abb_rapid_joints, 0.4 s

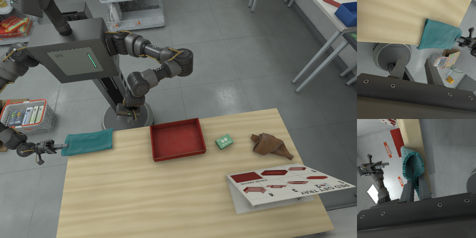R joints 64 55 -113 89 9 50 -36, 469 -209 5, 1 98 -18, -1 -18 -98, 12. L joints 100 53 -90 124 -64 18 -13, 443 199 180, -1 -50 -86, -1 -86 50, 40. Torso joints 681. Base. Camera 904 444 995, -45 5 -89, 16 99 -2
T_ROB_R: MoveAbsJ [64.2,54.6,-112.6,89.0,9.0,49.9,-36.2], vmax, fine, tool0;
T_ROB_R: g_MoveTo 11.7;
T_ROB_L: MoveAbsJ [99.6,53.3,-89.8,124.1,-63.6,18.0,-12.9], vmax, fine, tool0;
T_ROB_L: g_MoveTo 40.3;
Set_torso [681.2];
Set_base [0.0,0.0,0.0];

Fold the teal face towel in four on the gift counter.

T_ROB_R: MoveAbsJ [65.7,54.5,-114.9,89.4,10.7,49.4,-35.4], vmax, fine, tool0;
T_ROB_R: g_MoveTo 7.5;
T_ROB_L: MoveAbsJ [99.7,53.3,-89.8,124.1,-63.6,18.2,-12.8], vmax, fine, tool0;
Set_torso [680.2];
